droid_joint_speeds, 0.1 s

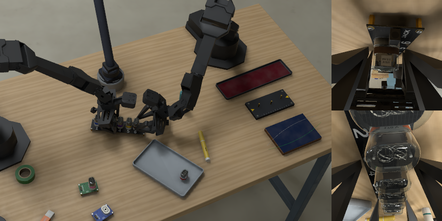R joints 74 11 120 -13 31 31, 192 -86 19, 20 27 -94, -80 60 0, 63. L joints 54 33 94 64 56 -113, 234 -22 34, -46 -62 -63, 80 -59 0, 44. Camera 1204 -659 1577, -49 38 -78, 54 84 7

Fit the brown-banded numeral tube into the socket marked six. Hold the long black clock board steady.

[0.00, 0.00, 0.00, 0.00, 0.00, 0.00, 0.00, 0.00, 0.00, 0.00, 0.00, 0.00, 0.00, 0.31]
